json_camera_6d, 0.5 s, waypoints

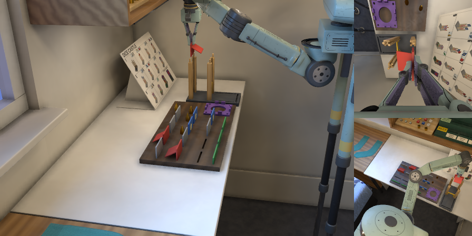R 68 -354 1857, 4 87 49, -98 -7 21, 4. Base. Camera 770, -3 -90 -43
{"arm": {"position": [0.068, -0.354, 1.857], "rotation": [-0.216, 0.484, -0.848, -0.976, -0.070, 0.208], "gripper": 0.004}, "base": [0.000, 0.000, 0.000]}

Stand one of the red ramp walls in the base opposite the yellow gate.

{"arm": {"position": [0.072, -0.230, 1.917], "rotation": [-0.222, 0.426, -0.877, -0.975, -0.075, 0.210], "gripper": 0.000}, "base": [0.000, 0.000, 0.000]}
